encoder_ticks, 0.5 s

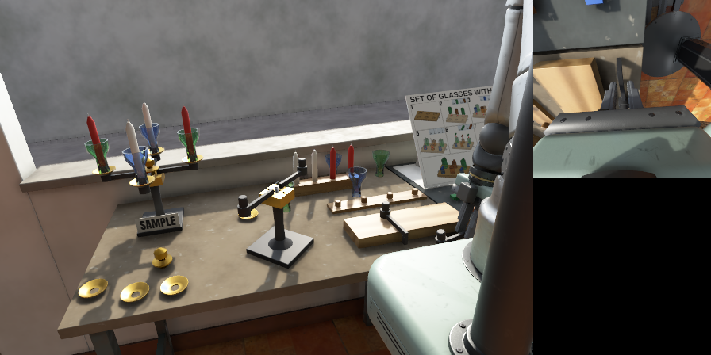R joints 35 33 1 142 38 14 18, 298 -127 32, 0 20 -98, -100 -1 0, 19. Torso joints 469. Base. Camera -282 416 488, 91 -14 -40, -18 -98 -7
2441,2426,2061,3660,2477,2211,2256,19,469,0,0,2048

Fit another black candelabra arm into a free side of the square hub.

2399,2375,2017,3667,2451,2260,2289,0,469,0,0,2048
